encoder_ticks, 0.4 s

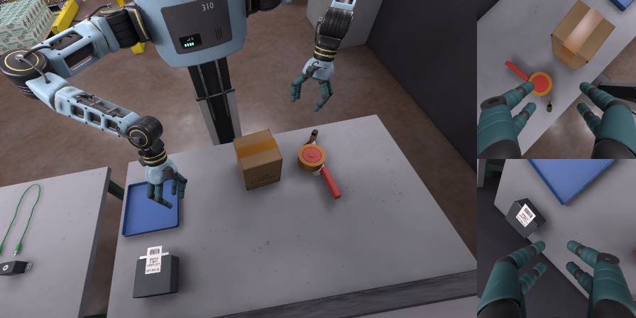R joints 102 52 -120 110 61 -61 -63, 536 -235 223, 44 -9 -89, -60 71 -37, 31, tips 18 -24 131, 19 23 131, -19 23 131, -19 -23 131. L joints 99 95 -101 135 -87 67 -104, 378 270 293, 23 -31 -93, -80 -60 0, 66, tips 19 41 131, 19 -41 131, -19 -41 131, -19 41 131. Torso joints 872. Base. Camera 842 -36 817, -53 5 -85, 27 96 -11
3209,2635,678,3304,2743,1357,1327,31,18,-24,131,19,23,131,-19,23,131,-19,-23,131,3176,3127,893,3585,1059,2812,865,66,19,41,131,19,-41,131,-19,-41,131,-19,41,131,872,0,0,2048

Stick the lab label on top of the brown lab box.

3121,2804,611,3323,2334,1513,1151,32,18,-24,131,19,24,131,-19,24,131,-19,-24,131,3169,3126,906,3585,1063,2816,866,66,19,42,131,19,-41,131,-19,-41,131,-19,41,131,869,0,0,2048
